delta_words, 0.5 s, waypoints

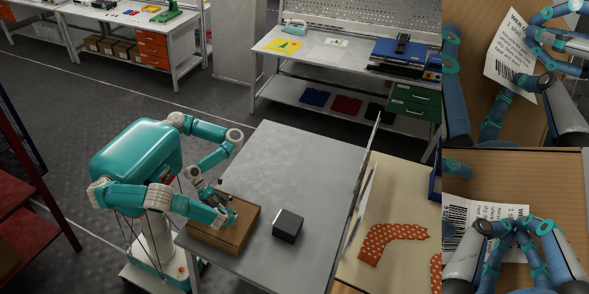R 16 1241 915, 29 74 60, 41 47 -78, 4, tips 0 -8 123, 9 0 124, 0 9 123, -10 0 123. L -53 1236 950, 52 70 -48, 63 -70 -34, 0, tips 0 5 121, 76 0 122, 0 -3 122, -83 0 119. Base. Camera 2131, -2 66 75, 100 3 0

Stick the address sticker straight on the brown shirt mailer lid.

R left 1 down 10 tipaway 0 open 1i500500500m500500500r501500500 L right 0t500487491i501500500m500512493r498500498 B500500500
